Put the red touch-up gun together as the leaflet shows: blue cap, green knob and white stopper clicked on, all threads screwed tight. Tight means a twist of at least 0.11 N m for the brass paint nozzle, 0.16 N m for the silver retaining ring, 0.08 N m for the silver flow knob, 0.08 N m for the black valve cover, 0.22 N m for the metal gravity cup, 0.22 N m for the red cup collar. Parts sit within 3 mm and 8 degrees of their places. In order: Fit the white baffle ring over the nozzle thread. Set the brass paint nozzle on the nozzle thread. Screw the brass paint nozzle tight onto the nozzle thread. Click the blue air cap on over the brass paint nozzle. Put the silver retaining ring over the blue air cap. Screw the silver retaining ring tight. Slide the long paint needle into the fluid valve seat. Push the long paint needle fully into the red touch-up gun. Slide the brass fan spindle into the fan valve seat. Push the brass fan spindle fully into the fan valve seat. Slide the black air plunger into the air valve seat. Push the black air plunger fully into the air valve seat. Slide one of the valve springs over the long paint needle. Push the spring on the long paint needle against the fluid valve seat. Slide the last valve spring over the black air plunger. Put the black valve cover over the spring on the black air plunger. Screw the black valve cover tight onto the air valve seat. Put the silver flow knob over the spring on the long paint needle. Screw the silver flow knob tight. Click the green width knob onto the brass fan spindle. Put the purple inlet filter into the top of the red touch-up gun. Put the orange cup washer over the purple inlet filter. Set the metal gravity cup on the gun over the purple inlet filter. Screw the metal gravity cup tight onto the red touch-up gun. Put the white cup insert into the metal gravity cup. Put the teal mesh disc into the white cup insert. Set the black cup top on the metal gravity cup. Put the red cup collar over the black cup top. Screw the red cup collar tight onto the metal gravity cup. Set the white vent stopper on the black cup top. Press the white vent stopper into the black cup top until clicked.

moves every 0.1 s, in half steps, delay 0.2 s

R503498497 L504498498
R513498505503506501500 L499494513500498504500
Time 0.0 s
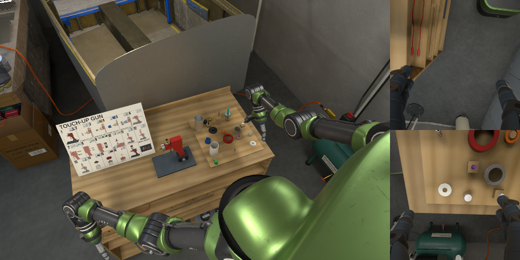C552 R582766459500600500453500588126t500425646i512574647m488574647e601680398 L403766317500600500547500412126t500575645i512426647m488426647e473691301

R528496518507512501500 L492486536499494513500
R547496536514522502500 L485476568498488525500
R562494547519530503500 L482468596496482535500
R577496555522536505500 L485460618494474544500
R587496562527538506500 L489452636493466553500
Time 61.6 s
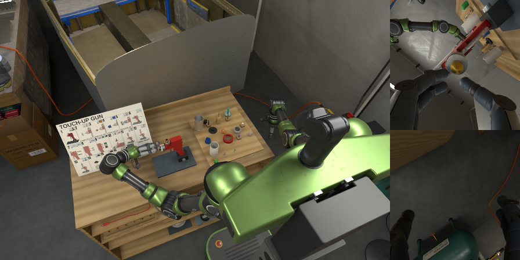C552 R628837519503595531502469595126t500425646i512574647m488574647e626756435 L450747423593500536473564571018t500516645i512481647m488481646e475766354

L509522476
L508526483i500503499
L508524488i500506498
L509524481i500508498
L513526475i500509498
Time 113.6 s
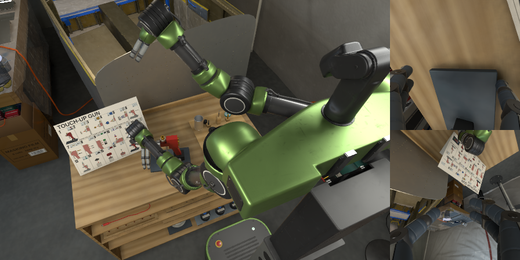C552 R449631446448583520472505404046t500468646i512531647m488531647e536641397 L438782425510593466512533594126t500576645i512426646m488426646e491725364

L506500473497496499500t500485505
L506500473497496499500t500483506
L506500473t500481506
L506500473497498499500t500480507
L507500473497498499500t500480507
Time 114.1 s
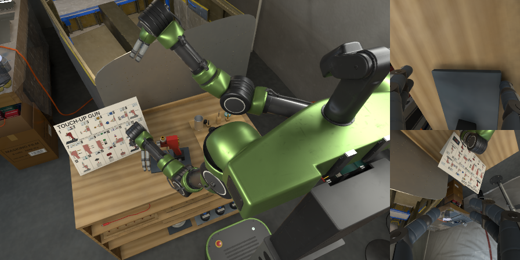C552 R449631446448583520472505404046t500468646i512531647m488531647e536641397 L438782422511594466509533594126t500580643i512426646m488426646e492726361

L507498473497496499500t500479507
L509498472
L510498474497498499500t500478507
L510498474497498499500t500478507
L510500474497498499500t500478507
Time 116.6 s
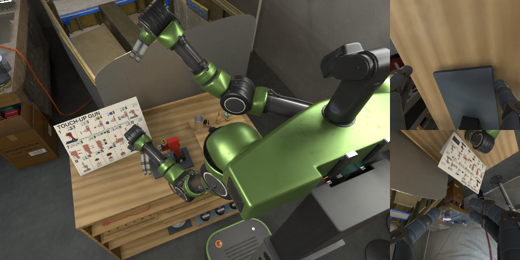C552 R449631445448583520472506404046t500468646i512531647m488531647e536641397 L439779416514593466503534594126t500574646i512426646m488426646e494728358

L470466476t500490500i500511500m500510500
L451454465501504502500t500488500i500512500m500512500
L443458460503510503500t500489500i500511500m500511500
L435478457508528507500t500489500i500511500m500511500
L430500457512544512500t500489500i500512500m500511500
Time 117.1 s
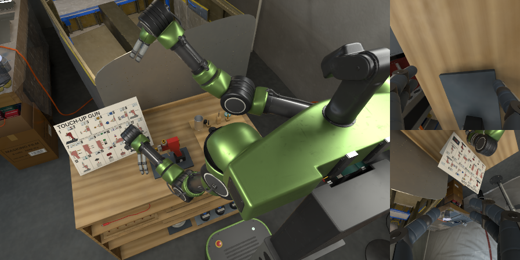C552 R449631445448583520472506404046t500468646i512531647m488531647e536641397 L434774412513593466504533594111t500565646i512437647m488437647e490727357

L428518462514558518500t500489500i500512500m500511500
L429524468518566520500t500489500i500511500m500511500
L430526476519568522500t500489500i500512500m500511500
L434526484521570523500t500489500i500512500m500512500
L438522493522570525500t500489500i500512500m500512500
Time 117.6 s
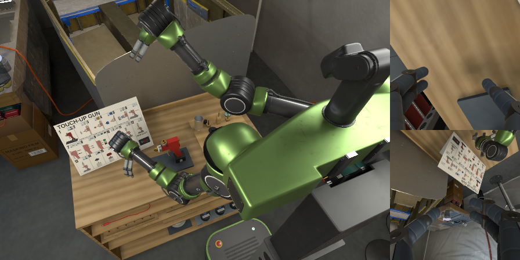C552 R449631445448583520472506404046t500468646i512531647m488531647e536641398 L418775404493596475534526590079t500549646i512453647m488452647e487727354

L443518499522570525500t500488500i500512500m500512500
L450514507522568525500t500488500i500512500m500512500
L455510511523568527500t500488500i500512500m500512500
L462506517525568526500t500487500i500512500m500513500
L466502522526568528500t500496499i500503499m500503499
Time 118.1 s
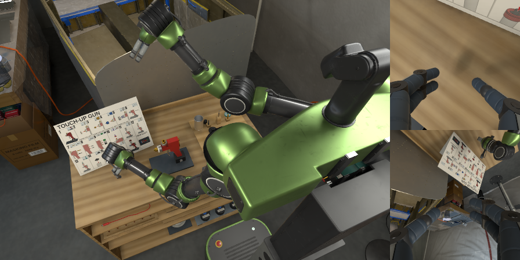C552 R449631445448583520472506404046t500468646i512531647m488531647e536641398 L405780404470595499570523568045t500532646i512471647m488469647e485727350

L472498526526568528500t500483494i500513496m500513496
L477494528526566530500t500497499i500502499m500502499
L484490529528566529500t500485495i500512497m500512497
L492486530529564531500t500503503i500499502m500499502
L499482531529564531500t500494498i500505499m500505499
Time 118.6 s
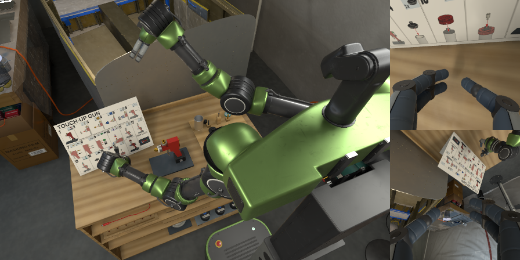C552 R449631445448583520472506404046t500468646i512531647m488531647e536641398 L397780410459585534590530533018t500517643i512483645m488482645e483726348

L503478531529564531500t500484493i500513495m500513495
L509476531529564531500t500504502i500497501m500498501
L515474528531564530500
L520472526532564532500
L523468522532562532500i500495502
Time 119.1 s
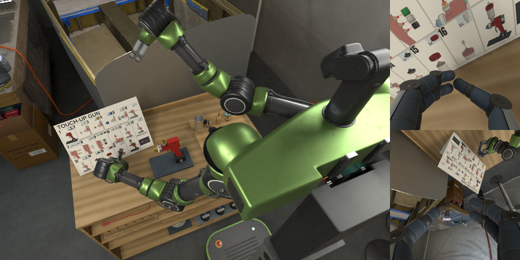C552 R449631445448583520472506404046t500468646i512531647m488531647e536641398 L397777418467566568589546499003t500509642i512490644m488489644e480725347

L529466522533562534500
L534466518534560533500t500501500
L539466513534560533500
L542464510534560533500
L544464505534560533500
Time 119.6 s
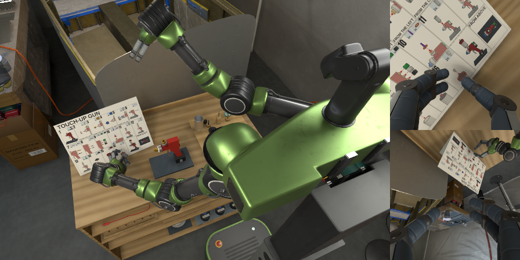C552 R449631445448583520472506404046t500468646i512531647m488531647e536641398 L403770423491541591569568476020t500519646i512482647m488482646e476723347

L547464501537560534500
L549464496539560533500
L550464493539558533500
L550466489539558533500
L550468484539556533500
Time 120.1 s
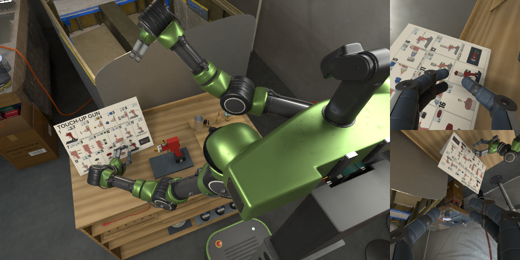C552 R449631445448583520472506404046t500468646i512531647m488531647e536641398 L412762424524518595539588473020t500519645i512482647m488482646e472721347

L548468481539556533500
L549470478541556532500
L548472476541556532500
L548474474543556533500
L547478472543556533500
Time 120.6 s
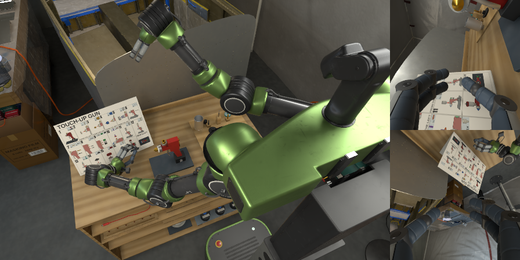C552 R449631445448583520472506404046t500468646i512531647m488531647e536641398 L423756420559503581509599491020t500519645i512482647m488482646e468717349

L544480471544556531500
L542480472542552530500
L541484475541548528500
L545486484535542524500
L550490493528534518500
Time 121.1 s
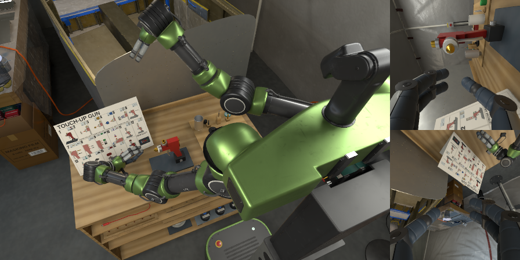C552 R449631445448583520472506404046t500468646i512531647m488531647e536641398 L432752414585498552489597522020t500519645i512482647m488482646e465714352

L553494505
L548496509509510505500
L535496509
hold
hold
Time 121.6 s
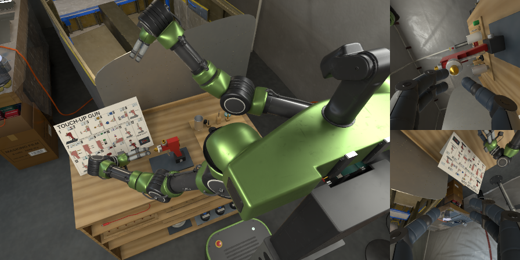C552 R449631445448583520472506404046t500468646i512531647m488531647e536641398 L441751414594500535485591539020t500519645i512482647m488482646e471718353

R504498498
hold
hold
R506522495500496496500t500503499i500497499m500498499 L504498498
R508550488499492492500t500508498i500494498m500494498
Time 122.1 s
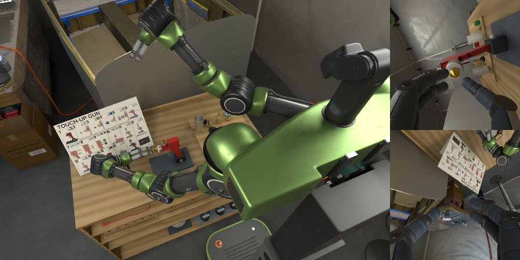C552 R449631445448583520472506404046t500468646i512531647m488531647e536641398 L443751414594500535485591540020t500519645i512482647m488482646e471718353

R512584482495488485500t500504499i500497499m500497499
R517606475494486481500t500499501i500501501m500500501
R526624469493482475500t500497501i500502501m500502501
R532636464492478473500
R541642460491476471500
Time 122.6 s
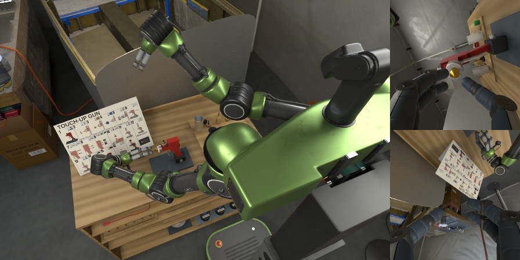C552 R451644442454588515479505402039t500471645i512528646m488528646e537654397 L443751414594500535485591540020t500519645i512482647m488482646e471718353

R546644460491474471500
R549644458493472470500
R550644460495470469500
R551644462498466470500
R552646464498466470500
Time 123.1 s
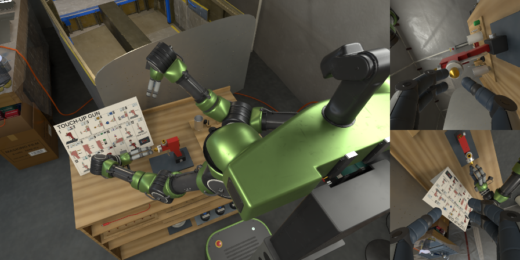C552 R459675434472596503498503400041t500470645i512529647m488529647e541676395 L443751414594500535485591540020t500519645i512482647m488482646e471718353

R552646468500464471500
R549646472501464473500
R544644476503466477500
R538638481504470480500
R527622488503478488500
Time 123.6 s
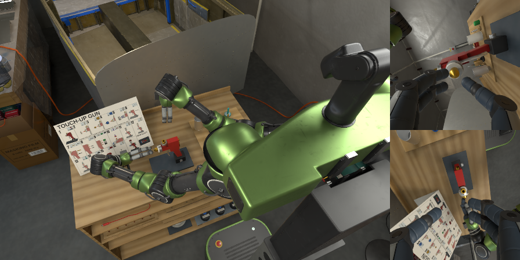C552 R469706427492600499523500403041t500470645i512529647m488529647e551696391 L443751414594500535485591540020t500519645i512482647m488482646e471718353

R516606493
R509582496501494497500
R505562498
R504534498
hold
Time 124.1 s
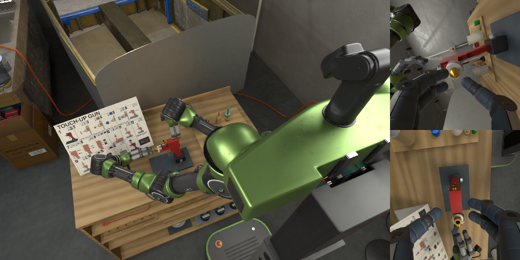C552 R473729426500600500535500406041t500470645i512529647m488529647e558705388 L443751414594500535485591540020t500519645i512482647m488482646e471718353

hold
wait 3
R501498497
hold
hold
hold
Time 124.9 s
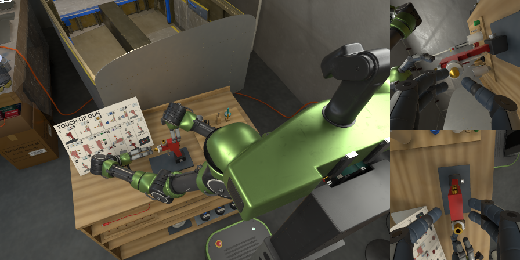C552 R473732425500600500535500406041t500470645i512529647m488529647e558706388 L443751414594500535485591540020t500519645i512482647m488482646e471718353

hold
R503506497
R502516495501500502500
R501526493
R501532493
R502534495
R503536497
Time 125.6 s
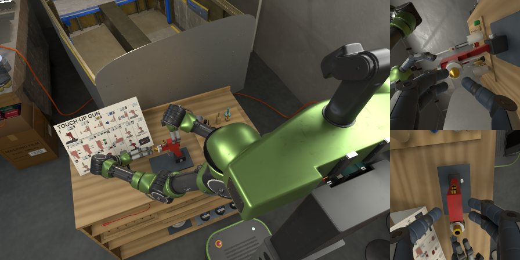C552 R473735425500600500535500406041t500470645i512529647m488529647e559707387 L443751414594500535485591540020t500519645i512482647m488482646e471718353

R504532498
R504526498
R504518498
R502512499
hold
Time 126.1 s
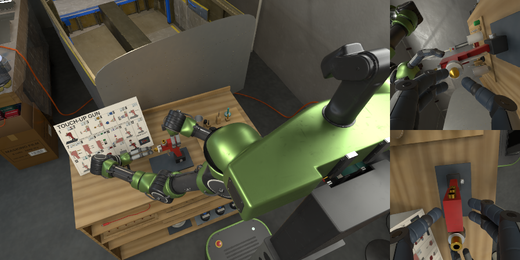C552 R473742424500600500535500406041t500470645i512529647m488529647e560709387 L443751414594500535485591540020t500519645i512482647m488482646e471718353

hold
R504500500
hold
hold
R504498498
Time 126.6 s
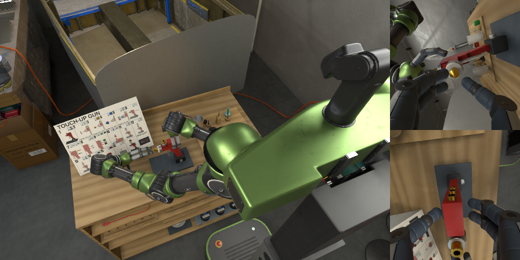C552 R473744424500600500535500406041t500470645i512529647m488529647e561709387 L443751414594500535485591540020t500519645i512482647m488482646e471718353

Rt500504500i500496500m500496500
Rt500512500i500488500m500488500
hold
Rt500504499i500497499m500497499
Rt500508497i500495498m500495498
Rt500514494i500491496m500491496
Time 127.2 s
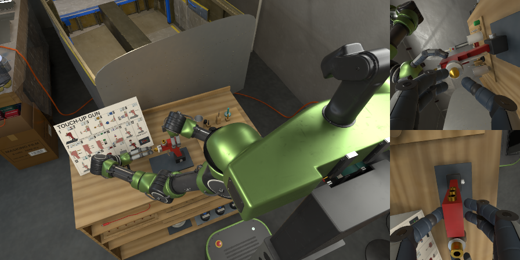C552 R473744425500600500535500406024t500478646i512519647m488519647e561709387 L443751414594500535485591540020t500519645i512482647m488482646e471718353

Rt500515494i500489497m500489497
Rt500516494i500489497m500489497
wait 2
L510498498
L515500500
L523500503
L527500506
L527500506
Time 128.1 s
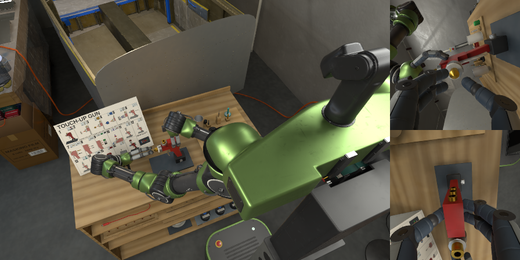C552 R473744425500600500535500406021t500480644i512518646m488518646e561709387 L444751414594500535485591540020t500519645i512482647m488482646e473719352

L525498506
L520498504
L517498503
hold
hold
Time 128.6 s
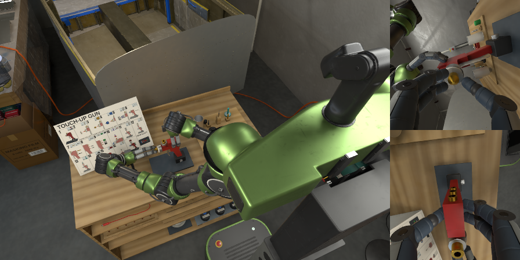C552 R473744425500600500535500406020t500480644i512518646m488518646e561709387 L448751416594500535485591539020t500519645i512482647m488482646e476722352

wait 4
L505496498
hold
hold
hold
Lt500496500i500505500m500503500
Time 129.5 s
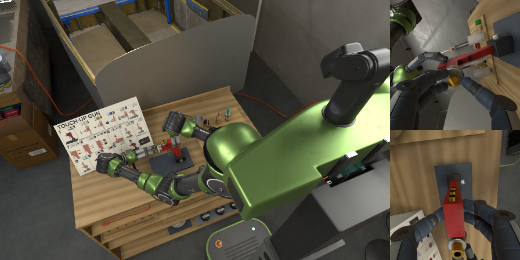C552 R473744425500600500535500406020t500480644i512518646m488518646e561709387 L449751416594500535485591540020t500519645i512482647m488482646e477722352

Lt500495500m500504500
Lt500495500i500501500m500504500
Lt500495500m500504500
Lt500499500i500503499m500501500
Lt500494497i500508497m500504498
Lt500490495i500511496m500508497
Lt500494497i500505498m500505498
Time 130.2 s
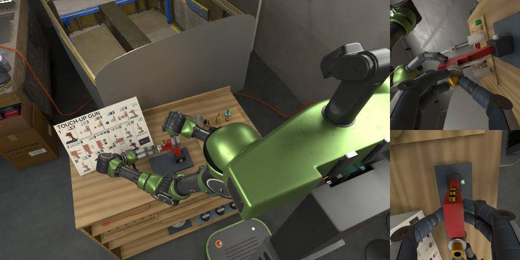C552 R473744425500600500535500406020t500480644i512518646m488518646e561709387 L449751416594500535485591540012t500515646i512486646m488485647e477722352

Lt500493497i500504499m500506498
Lt500492497i500504499m500507498
Lt500490496i500505498m500508497
hold
L504498498503500501500
L504496498524500509500
L502496499546500519500
L502496499563498524500
L502496499571498527500
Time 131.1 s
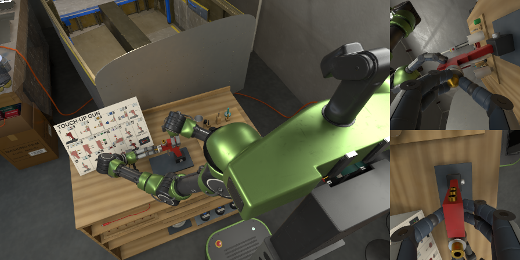C552 R473744425500600500535500406020t500480644i512518646m488518646e561709387 L449751416594500535482585549009t500514645i512489645m488486646e478723351

L502496499574500528500
L502496499571500525500
L502496499550500519500i500505499m500508497
Lt500489496
L503496497t500490496
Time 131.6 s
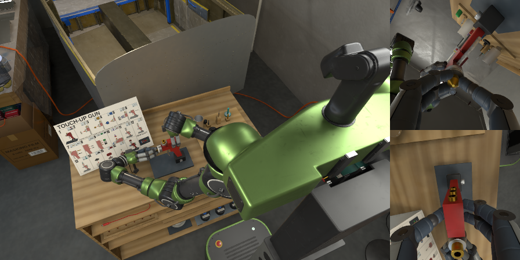C552 R473744425500600500535500406020t500480644i512518646m488518646e561709387 L449751416594500535469548582009t500513645i512489645m488486646e480725348

Li500506498m500509497
Lt500489495i500507497m500510496
Rt500514495i500489496 Lt500487495i500507497m500511496
Lt500493498i500504499m500505498
Lt500499500i500499500m500499500
Lt500501500i500498500m500498500
Lt500503499i500497500m500497500
L504496498t500503499i500496500m500496500
hold
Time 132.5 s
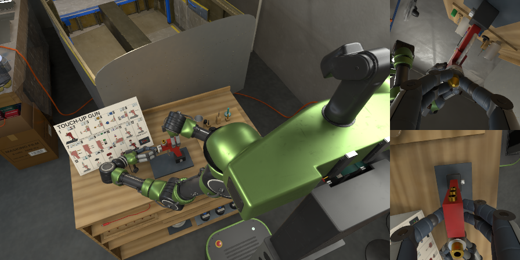C552 R473744425500600500535500406021t500480644i512518646m488518646e561709387 L449751416594500535468544584012t500515645i512488646m488485646e480725348

Lm500499500
Lt500502500i500497500m500499500
Lt500502501i500497501
hold
L504498498482500493500
L504498498447500480500i500499500
L504496498415500468500
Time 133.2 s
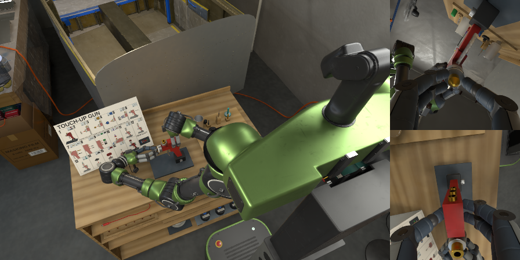C552 R473744425500600500535500406021t500480644i512518646m488518646e561709387 L449751416594500535468545584021t500520645i512482647m488482646e480725348

L504496498398500462500
L505498491411500467500
L509502481443500480500
L512508473
L511518471
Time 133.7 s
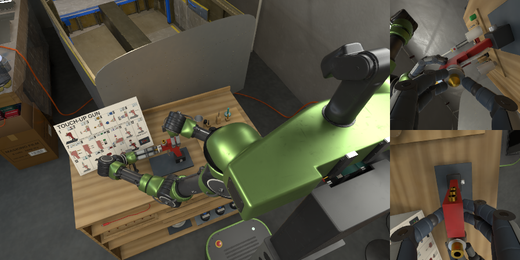C552 R473744425500600500535500406021t500480644i512518646m488518646e561709387 L449751416594500535483588545021t500520645i512481646m488482646e478723351

L510518478
L508512488
hold
hold
hold
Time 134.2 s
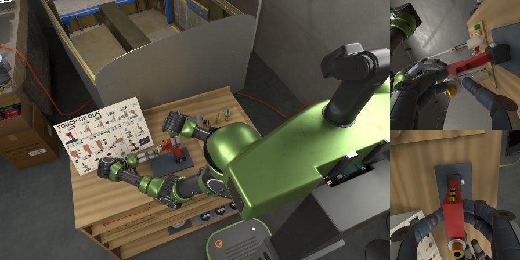C552 R473744425500600500535500406021t500480644i512518646m488518646e561709387 L450754412594500535485591539021t500520645i512481646m488481646e479724350

L505476491
L508456488
L504458494
L500474509
L494492520
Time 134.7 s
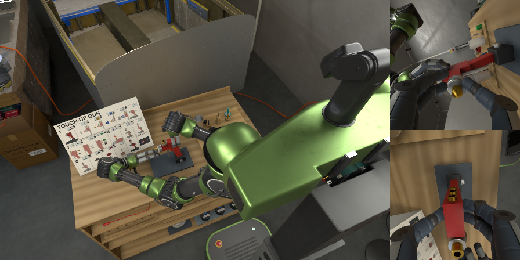C552 R473744425500600500535500406021t500480644i512518646m488518646e561709387 L451750411594500535485591539021t500520645i512481646m488481646e480725349

L491498528
L489490534t500501500
L490480535
L494470525
Ri500492497m500494497 L500466515
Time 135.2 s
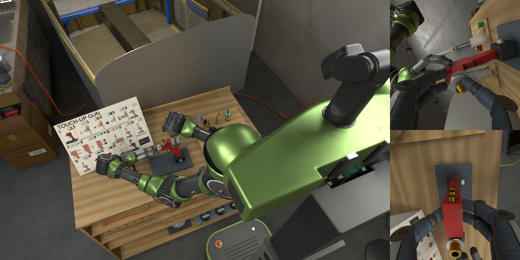C552 R472744425500600501535501406021t500478645i512516645m488515645e561709387 L449749414594500535486591539023t500522646i512481646m488481646e477723351

L500476515t500495499
Rt500518494m500496498 L497492523t500491498
L491510535t500487497
Rm500498499 L489520540t500485497
Rm500499500 L493518527t500487497
